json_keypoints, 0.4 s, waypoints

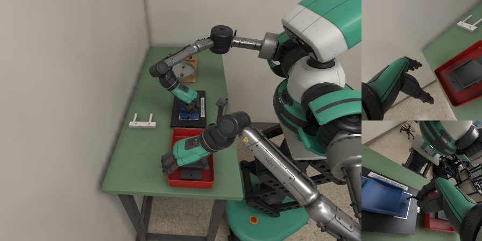R 465 -45 93, -7 1 -100, -98 20 7, 0, tips 14 38 124, 24 52 125, 6 54 125, -10 43 56, -22 42 51. L 464 279 168, 0 0 -100, -100 1 0, 96, tips 15 10 124, 21 -102 125, 4 -104 125, -12 -104 121, -28 -102 104. Base. Camera 448 622 695, 6 -70 -71, -100 -7 -2
{"right": {"points": [473.9, -46.5, 213.0, 474.9, -47.5, 92.5, 455.3, -43.4, 94.0], "thumb": [14.3, 38.2, 124.0], "index": [24.5, 52.2, 125.3], "middle": [5.6, 53.9, 125.3], "ring": [-10.0, 43.3, 56.2], "little": [-22.2, 41.5, 50.9]}, "left": {"points": [463.3, 278.8, 288.1, 405.6, 280.1, 167.9, 521.6, 278.7, 168.2], "thumb": [15.1, 9.7, 123.8], "index": [21.3, -102.1, 125.5], "middle": [3.7, -103.8, 125.3], "ring": [-12.4, -104.2, 121.4], "little": [-27.6, -101.5, 103.8]}, "base": [0.0, 0.0, 0.000]}

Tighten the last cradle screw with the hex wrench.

{"right": {"points": [472.2, -46.2, 212.4, 473.8, -48.5, 92.0, 454.1, -45.4, 93.4], "thumb": [16.3, 54.4, 118.3], "index": [21.5, 45.0, 122.9], "middle": [5.8, 46.0, 121.2], "ring": [-10.1, 43.4, 55.7], "little": [-21.7, 41.7, 51.6]}, "left": {"points": [463.3, 278.0, 288.6, 405.7, 279.3, 168.4, 521.7, 278.0, 168.8], "thumb": [15.2, 10.6, 123.9], "index": [21.3, -103.1, 125.6], "middle": [3.7, -103.3, 125.5], "ring": [-12.3, -103.9, 121.4], "little": [-27.9, -103.1, 103.4]}, "base": [0.1, 0.0, 0.000]}
